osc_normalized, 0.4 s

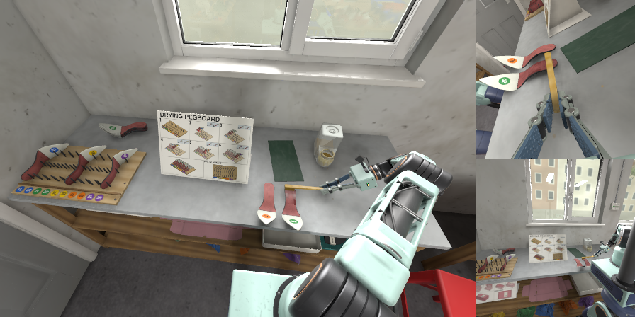R 495 -189 35, -11 82 -56, 98 -1 -21, 13. Base. Head 6 49. Camera -3 143 762, 66 7 -75, 10 -99 0

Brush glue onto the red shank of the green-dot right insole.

[0.000, -0.092, 0.016, -0.006, 0.002, 0.003, 0.88, 0.000, 0.000, 0.000, 0.000, 0.000]
